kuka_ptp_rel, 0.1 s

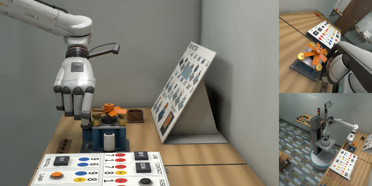R joints -35 5 107 -66 107 91, 481 135 66, 1 0 -100, 11 -99 0, 17, tips 25 39 155, 24 92 158, 9 64 89, -15 61 80, -31 59 72. Torso joints 302. Base. Camera 672 -1046 390, -4 98 -19, 100 4 0

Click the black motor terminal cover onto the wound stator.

PTP_REL {A1 -0.02, A2 0.28, A3 0.43, A4 0.38, A5 -0.80, A6 0.77}
GRIP(2.6)
SET_thumb({thumb_x 0.7, thumb_y 5.1, thumb_z -3.0})
SET_index({index_x 1.6, index_y -5.7, index_z -3.5})
